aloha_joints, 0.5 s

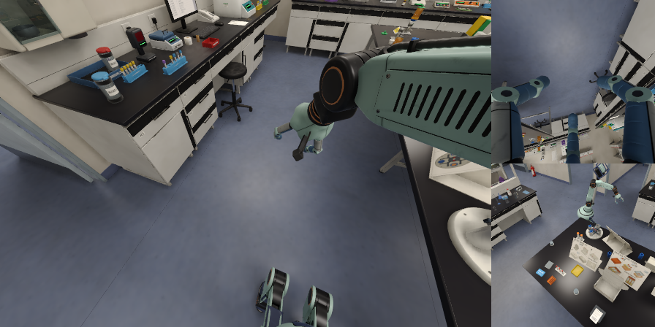R joints -32 -5 106 -12 40 -21, 438 238 216, 44 22 -87, 44 79 42, 81, tips 0 -48 147, 42 25 146, -42 24 147. Torso joints 128. Base. Head 23 53. Camera 53 238 549, 55 23 -80, 39 -92 0
[-0.553, -0.090, 1.847, -0.213, 0.701, -0.361, 0.57, 0.000, -0.048, 0.147, 0.042, 0.025, 0.146, -0.042, 0.024, 0.147, 0.128, 0.000, 0.000, 0.000, 0.397, 0.929]

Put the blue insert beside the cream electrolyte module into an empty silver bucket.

[-0.554, -0.092, 1.850, -0.216, 0.702, -0.359, 0.57, 0.000, -0.049, 0.147, 0.043, 0.025, 0.146, -0.042, 0.024, 0.147, 0.128, 0.149, 0.035, -0.140, 0.397, 0.929]
